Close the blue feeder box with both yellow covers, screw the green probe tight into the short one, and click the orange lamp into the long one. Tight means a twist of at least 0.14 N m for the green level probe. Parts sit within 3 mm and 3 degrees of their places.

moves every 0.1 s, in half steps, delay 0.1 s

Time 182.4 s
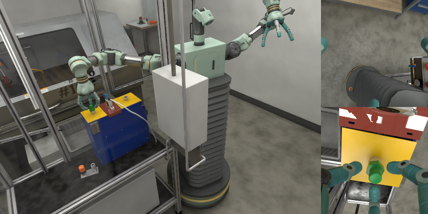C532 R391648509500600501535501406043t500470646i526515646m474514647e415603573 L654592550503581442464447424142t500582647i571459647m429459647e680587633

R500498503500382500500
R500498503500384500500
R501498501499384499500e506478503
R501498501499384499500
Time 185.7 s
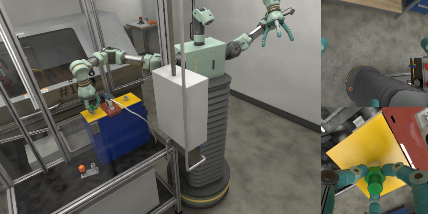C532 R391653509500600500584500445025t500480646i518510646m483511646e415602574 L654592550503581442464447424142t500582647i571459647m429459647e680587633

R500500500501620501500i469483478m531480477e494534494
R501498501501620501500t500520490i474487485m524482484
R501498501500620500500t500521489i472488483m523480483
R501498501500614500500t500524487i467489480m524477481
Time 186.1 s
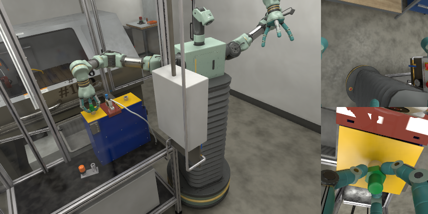C532 R391653509500600501513501401025t500480646i521507646m486514646e414609573 L654592550503581442464447424142t500582647i571459647m429459647e680587633

R501498501500580500500t500526485i464489477m525474478
Rt500526486i462494478m521471479
Rt500525486i462498479m519468479
R500498500499504501500t501524487i462500481m517466480
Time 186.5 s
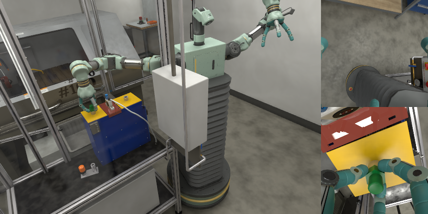C532 R391653510500600501470501405025t500481646i522501645m490518645e414611573 L654592551503581442464447424142t500582647i571459647m429459647e680587633

Rt501524487i463502481m517465480
Rt501524487i463503481m516464479
Rt501518491i470501487m514471485
R500496500t500506497i491499497m506492496
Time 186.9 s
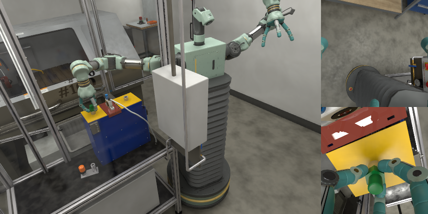C532 R391653510500600500470500405026t500480646i522501645m489518645e414611573 L654592551503581442464447424142t500582647i571459647m429459647e680587633

Rt500499500i501500500m500501500
R500494500t500498500i502501500m498501500
R501490501500498500500t500497500i502503500m497501500
R501486501500480500500t500497500i502503500m496501500
R501478501500458500500t500490500i507511501m487501501
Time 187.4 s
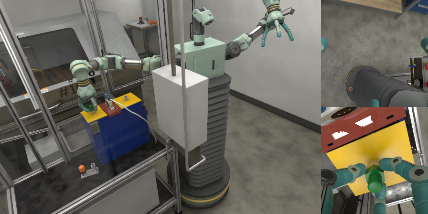C532 R391652509500600500471500404032t500477646i525503645m487520645e414610573 L654592550503581442464447424142t500582647i571459647m429459647e680587633

R501464501500428500500i505511501m487499501e503464497
R500448503500408500500i503510501m489498501
R497430500500412500500i500505500m494498500
R490416499500430500500i499503500m497498500
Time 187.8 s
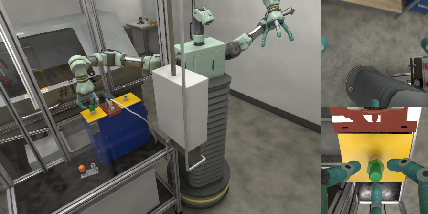C532 R390644510500600500522500402049t500467646i529515646m474518647e415601573 L654592550503581442464447424142t500582647i571459647m429459647e680587633

R473408493500448500500m498499500
R455408489500458500500m499499500
R442420485500460500500
R436432482500458500500
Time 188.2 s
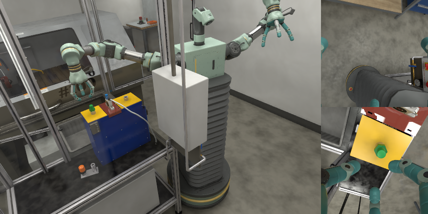C532 R385629508500600500548500412050t500467646i528516646m472517646e417589568 L654592551503581442464447424142t500582647i571459647m429459647e680587633

R435444483500456500500
R433448485500458500500
R441456486499462501500
R449464489499468501500
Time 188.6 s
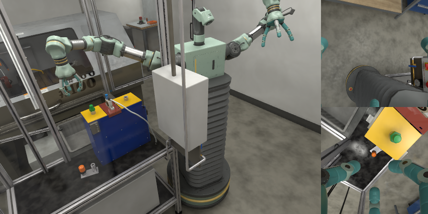C532 R372618504501600501571500430050t500467646i528516646m472516646e420577550 L654592550503581442464447424142t500582647i571459647m429459647e680587633

R469478495499480501500
hold
R497494503
hold
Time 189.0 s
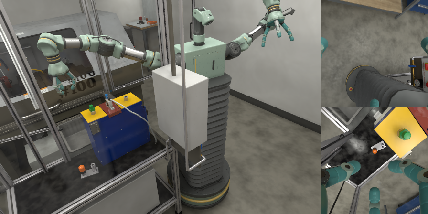C532 R368616503501600500577500436050t500467646i528516646m472516646e421576542 L654592550503581442464447424142t500582647i571459647m429459647e680587633

hold
hold
hold
R501500501 L501502501
R500510503e499516501 L501512501e500514500
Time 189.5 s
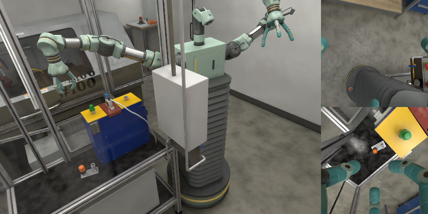C532 R367616503500600500577500436050t500467646i528516646m472516646e421576543 L654592550503581442464447423142t500582647i571459647m429459647e680587633

R501524504e499532501 L501526504e500528500
R503542503e499548501 L501542504e500546500
R503554503e497556506 L501554504e501556499
R501558501e497556506 L501560501e504560499
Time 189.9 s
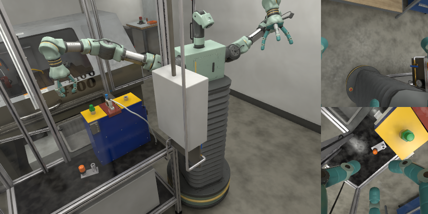C532 R367621503500600500577500436050t500467646i528516646m472516646e421581543 L654598550503581442464447424142t500582647i571459647m429459647e680591633

R500554503e499552504 L501554501e503554500
R500546503e500548503 L501548501e501550499
R501540504e500546500 L500542503e500544500
R503540503e500546500 L501544504e499544501
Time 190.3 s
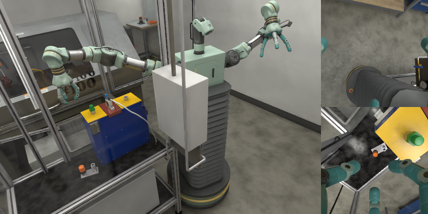C532 R367632503500600500577500436050t500467646i528516646m472516646e421591544 L654609550503581442464446424142t500582647i571459647m429459647e681602633

R503542503e501546499 L501544504e499544501
R501544501e501548499 L500546503e499548501
R501546501e500548500 L501548501e500550500
R501544501e500546500 L501544501e500546500
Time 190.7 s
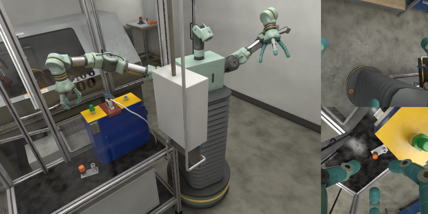C532 R367641503500600500577500436050t500467646i528516646m472516646e421602544 L654618550503581442464447424142t500582647i571459647m429459647e681612633

R501544501e500546500 L503544503e500546500
R501536504e503542494 L500538503e496540501
R501524504e504534490 L500526503e494530503
hold
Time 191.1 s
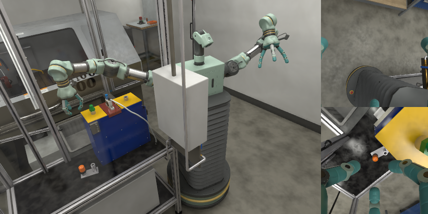C532 R367649503500600500577500436050t500467646i528516646m472516646e421610543 L654626550503581442464447423142t500582647i571459647m429459647e680620633

L503500503
hold
hold
hold
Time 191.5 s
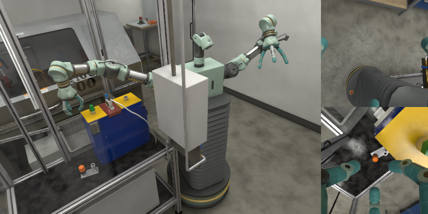C532 R368649503500600500577500436050t500467646i528516646m472516646e421610543 L654626550503581442464447424142t500582647i571459647m429459647e680620633

hold
hold
Re506490497
Re511480494
Re514474491
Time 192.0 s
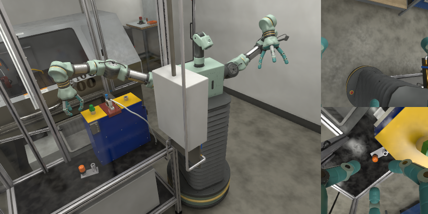C532 R367649503500600500577500436050t500467646i528516646m472516646e421610543 L654626550503581442464447424142t500582647i571459647m429459647e680620633

Re514474491
R501498501500498500500e514476489
Re514476486
Re517478483
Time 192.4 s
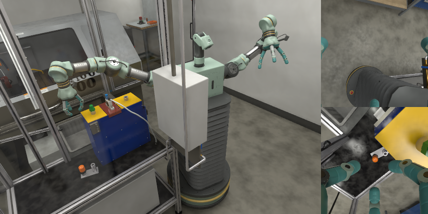C532 R368649503500600501577500437050t500467646i528516646m472516646e424605541 L654626550503581442464447424142t500582647i571459647m429459647e680620633

Re517480480
Re517480480
Re517482477
Re517484474
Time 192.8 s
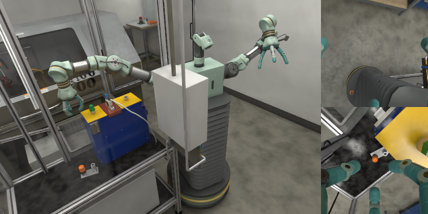C532 R368649503500600501578500437050t500467646i528516646m472516646e427602537 L654626550503581442464447424142t500582647i571459647m429459647e680620633

Re517486472
Re514488474
hold
hold
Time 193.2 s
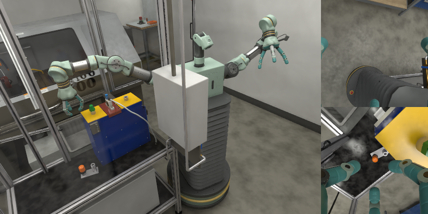C532 R368649503500600501577500437050t500467646i528516646m472516646e430599532 L654626550503581442464447424142t500582647i571459647m429459647e680620633

hold
R496506476501494504500
R493518448503484508500
R488536418509474514500
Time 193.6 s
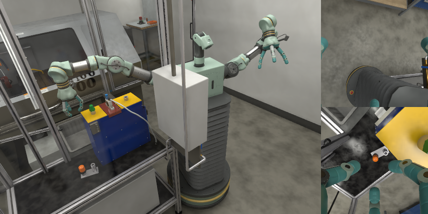C532 R367650499498600501580502440050t500467646i528516646m472516646e430600528 L654626551503581442464447424142t500582647i571459647m429459647e680620633

R487550405510470518500
R485568410513468521500
R487580422514466523500
R488592444517468523500
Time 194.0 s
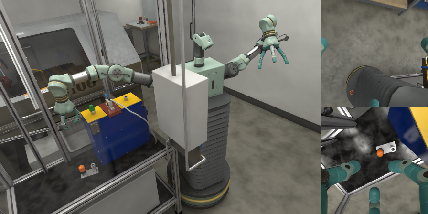C532 R364660484487599507588515455050t500467646i528516646m472516646e431605519 L654626550503581442464447423142t500582647i571459647m429459647e680620633

R491598458519470524500
R494602472517474523500
R498600479513478518500
R501598487511484514500
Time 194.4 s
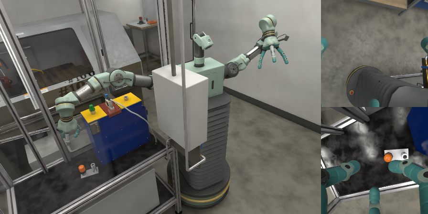C532 R362681476470594516591533476050t500467646i528516646m472516646e433609510 L654626550503581442464447424142t500582647i571459647m429459647e680621633

R503598491509488511500
R504598493507490510500
R506598494504492507500
R507598499504494504500
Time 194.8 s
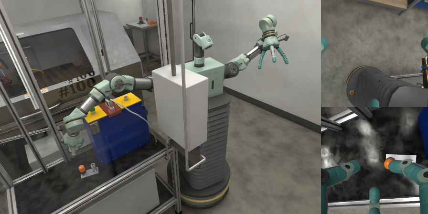C532 R363700474463591518590540485050t500467646i528516646m472516646e433616505 L654626550503581442464447423142t500582647i571459647m429459647e680621633

R508596500503496503500
R507584501
R507566501
R504538501
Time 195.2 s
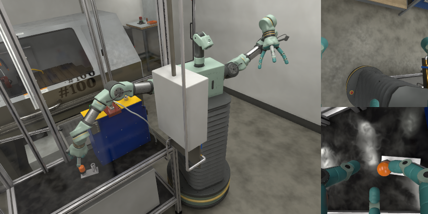C532 R364716474461590519590541487050t500467646i528516646m472516646e431625502 L654626550503581442464447423142t500582647i571459647m429459647e680621633

hold
hold
hold
R503508503499498501500
R503522503500496503500
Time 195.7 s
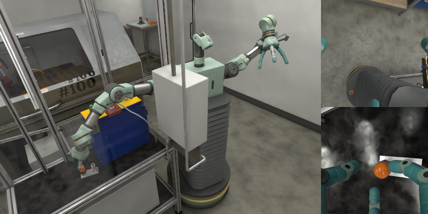C532 R364718474461590519590541487050t500467646i528516646m472516646e431627502 L654626550503581442464447424142t500582647i571459647m429459647e680621633

R503534503
R503538503499496501500
R503538503
R503538503
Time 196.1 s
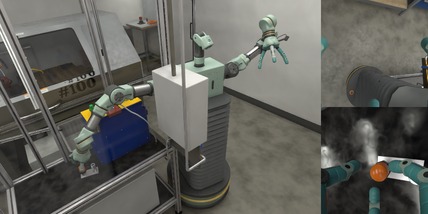C532 R364725474460590518590543489050t500467646i528516646m472516646e430631501 L654626550503581442464447423142t500582647i571459647m429459647e680621633

R501534501500498500500
R501528501
R501514501
hold
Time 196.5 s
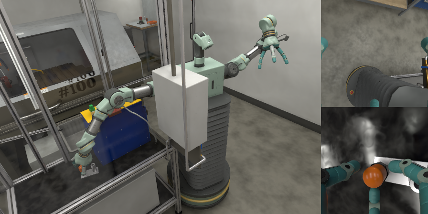C532 R365732474460590518590542490050t500467646i528516646m472516646e429635501 L654626550503581442464447424142t500582647i571459647m429459647e680621633

hold
hold
Rt500508500i493496500m507496500
Rt500512500i490494500m510494500
Rt500512500i490494500m510494500
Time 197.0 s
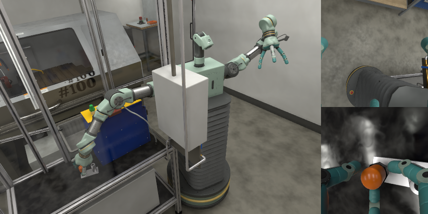C532 R365732474460590517590542490042t500471647i525515647m475515647e429635501 L654626550503581442464447424142t500582647i571459647m429459647e680621633

Rt500507497i490495496m510494496
Rt500517491i478488487m522487487
Rt500523487i471483480m529484480
Rt500518491i475486485m526486484
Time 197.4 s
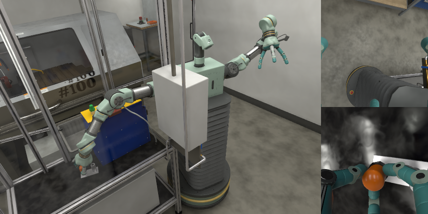C532 R365732474460590517590542490028t500479645i519511645m480511646e429635501 L654626550503581442464447423142t500582647i571459647m429459647e680621633

Rm527486483
R500486503i476486485
R500466503
R500440503
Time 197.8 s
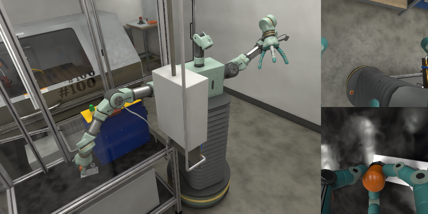C532 R365731474460590517590542490027t500480645i519511645m480511646e429635501 L654626550503581442464447423142t500582647i571459647m429459647e680621633

R500420503
R497408503
R499402504499502499500
R500400506499504499500
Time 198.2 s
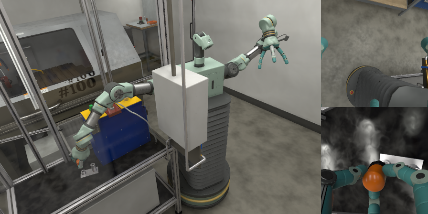C532 R364717474460590517590542490027t500480644i519511645m481511646e431625502 L654626550503581442464447423142t500582647i571459647m429459647e680621633

R501398507497506500500
R503398508496506499500t500516492m527487483
R504398510494506497500
R509398511496508496500
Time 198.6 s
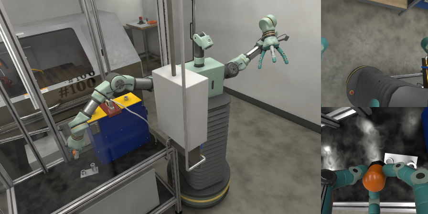C532 R364697475461591516590541485027t500480644i519511645m481511646e434611507 L654626550503581442464447423142t500582647i571459647m429459647e680621633

R511398511494510497500
R514396514493512496500
R518392515491514494500
R523386520490516493500
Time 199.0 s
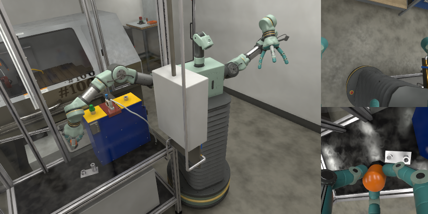C532 R367678477465592514590538477027t500480644i519511645m481511646e438601512 L654626550503581442464447423142t500582647i571459647m429459647e680621633

R528382522490520493500
R531380525489522492500
R537380528489524489500t500517492i473485483m529486480
R544384529489528489500t500520490i470484480m532485477
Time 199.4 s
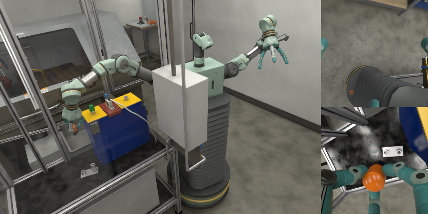C532 R372660480470595512588532465027t500480644i519511645m481511646e442593516 L654626550503581442464447423142t500582647i571459647m429459647e680621633

R550388532491532489500t500523488i467482476m535483473
R555394535493536487500t500524487i466481474m536482471
R561400535496538487500
R565412536499538487500t500523487
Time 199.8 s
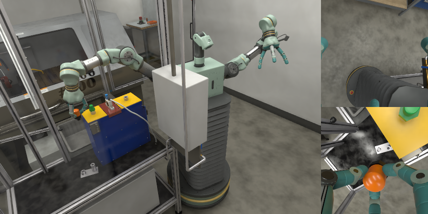C532 R381640486480597512581523446026t500481644i519511645m481511646e448584521 L654626550503581442464447423142t500582647i571459647m429459647e680621633

R568422536501540487500e533472513
R571432536504540487500e509480540
R571440536508540489500e489486559
R570448538510540490500e479492567
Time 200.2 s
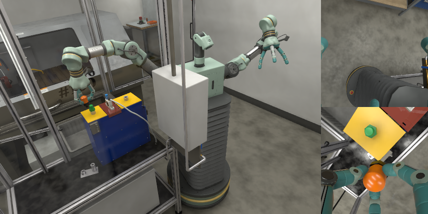C532 R394626492491598516566518427026t500481644i519511645m481512646e454579525 L654626550503581442464447423142t500582647i571459647m429459647e680621633

R568454536513542493500e482496558
R565464534511540494500i465482474m536481470e485500547
R560472528513534496500e489502534
R544482521510524496500m534483473e492502523
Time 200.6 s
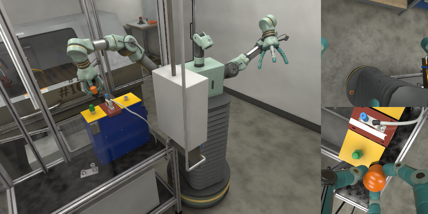C532 R407618499500597524547521414025t500481644i520511645m482511645e451577536 L654626550503581442464447424142t500582647i571459647m429459647e680621633

R523490511e494502509
hold
hold
hold
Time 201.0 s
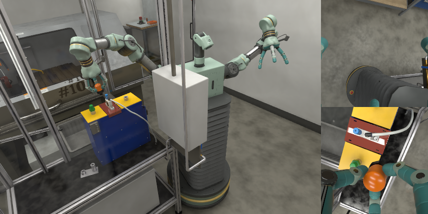C532 R411616501503596527540523412025t500481644i520511645m482511645e450577539 L654626550503581442464447423142t500582647i571459647m429459647e680620633

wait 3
R499498504
hold
R499498504t500522488i464483473m535483473
hold
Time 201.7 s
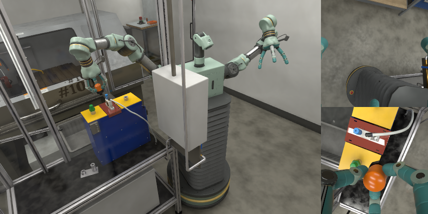C532 R411616501503596527540523412025t500481644i520511645m482511645e449578539 L654626550503581442464447424142t500582647i571459647m429459647e680621633

hold
B498504497
B493515489
B487529478
B482540469
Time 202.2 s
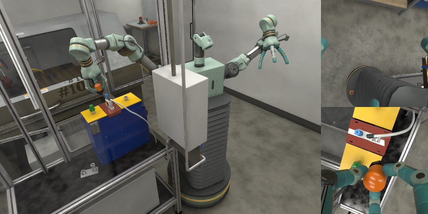C532 R411618506504596528539524411025t500481644i519511645m482511645e453577548 L655626550502582442462447424142t500582647i571459647m429459647e687621633

B479545464
B480544466
B483536472
B490522483
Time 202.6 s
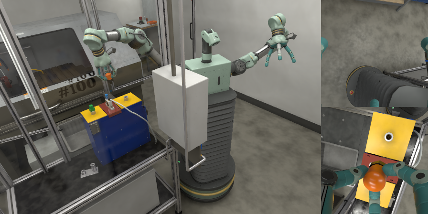C532 R422615538506596526529523407025t500481644i519511645m482511645e464578571 L669626557495581441455446429142t500582647i571459647m429459647e705620634

hold
hold
hold
hold
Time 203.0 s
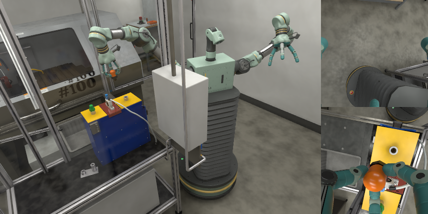C532 R422617541507596526528523407025t500481644i519511645m482511645e465578573 L669626556495581442453447429142t500582647i571459647m429459647e707619634

hold
hold
Ri463483472
hold
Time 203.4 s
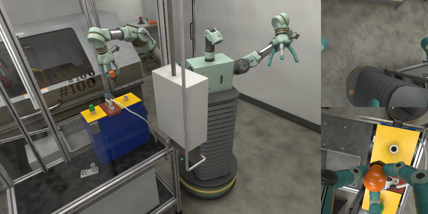C532 R422616542507596526527523407025t500481644i519511645m482511645e465577574 L670626556494581442454446430142t500582647i571459647m429459647e707621634

hold
hold
Rt501521489i464483473
hold
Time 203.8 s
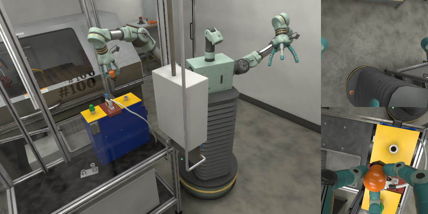C532 R422617541507596526528524407025t500481644i519511645m482511645e465578573 L669626555495581442454447429142t500582647i571459647m429459647e707621634

R509506503501504501500
R525528500504514504500i463482472
R542556497509526506500
R557580497510536507500
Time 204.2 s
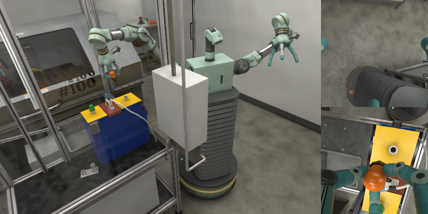C532 R424620541507596528522526406025t500481644i519511645m482511645e464579578 L670626556495581442454447429142t500582647i571459647m429459647e707621634

R558590498510536507500
R545582500509530506500
R528562500504520504500
R514534500
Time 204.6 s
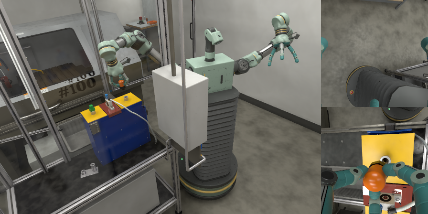C532 R433634540509594532504532405025t500481644i519511645m482511645e457585585 L669626556495581442454447429142t500582647i571459647m429459647e707621634

hold
hold
hold
R497510506493500504500e482524521
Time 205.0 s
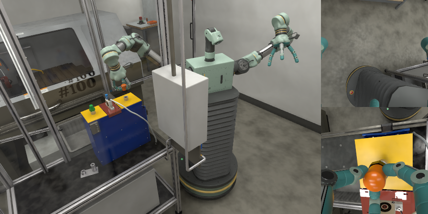C532 R435638540509594532499532405025t500481644i519511645m482511645e454588587 L669626555495581442454447429142t500582647i571459647m429459647e707620634

R494522506486498509500e472540540
R496524504486498509500
R499514504
R500508503
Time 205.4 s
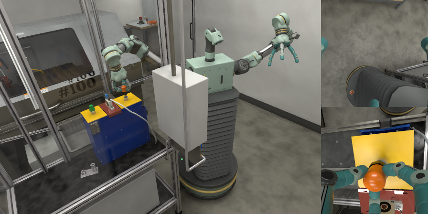C532 R434642540505596526499526404025t500481644i519511645m482511645e450593592 L669626556495581442454447429142t500582647i571459647m429459647e707621634

R501506501
R501510501t501520490m536484473
R501512501
R500514503
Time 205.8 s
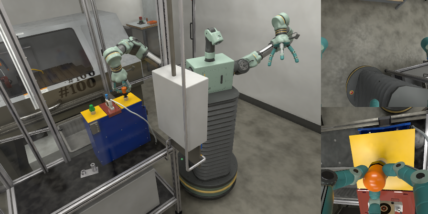C532 R434644540505597525499525403025t500481644i519511645m482511645e449595593 L670626556495581442454447429142t500582647i571459647m429459647e707620634

R500512503
R500508503
hold
hold
